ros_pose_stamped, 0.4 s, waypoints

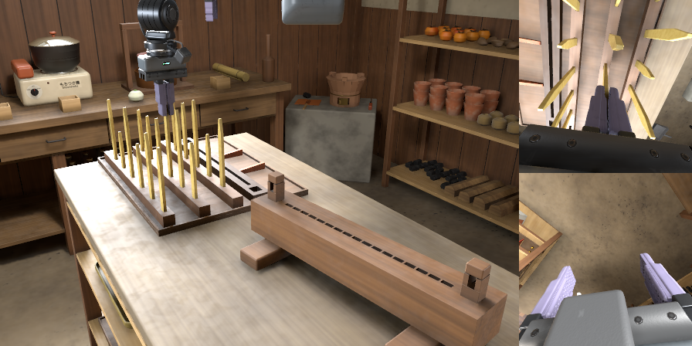R 397 -431 1193, 0 0 -100, 0 -100 0, 94. L 331 551 1080, 0 0 -100, 81 59 1, 6. Base. Camera 20 1610 1376, 9 -92 -39, -100 -9 -1
right_pose: {position: {x: 0.3966, y: -0.4309, z: 1.1931}, orientation: {x: -1.000, y: 0.000, z: 0.000, w: 0.000}}
right_gripper: {position: 0.0940}
left_pose: {position: {x: 0.3310, y: 0.5512, z: 1.0799}, orientation: {x: 0.455, y: 0.891, z: 0.003, w: 0.001}}
left_gripper: {position: 0.0060}
base: {forward: 0.0000, left: 0.0000, turn_left: 0.000}

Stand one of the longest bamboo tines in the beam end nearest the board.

right_pose: {position: {x: 0.3966, y: -0.4307, z: 1.1930}, orientation: {x: -1.000, y: 0.000, z: 0.000, w: 0.000}}
left_pose: {position: {x: 0.3094, y: 0.5531, z: 1.1416}, orientation: {x: 0.453, y: 0.891, z: 0.000, w: 0.001}}
left_gripper: {position: 0.0003}
base: {forward: 0.0000, left: -0.0001, turn_left: 0.000}
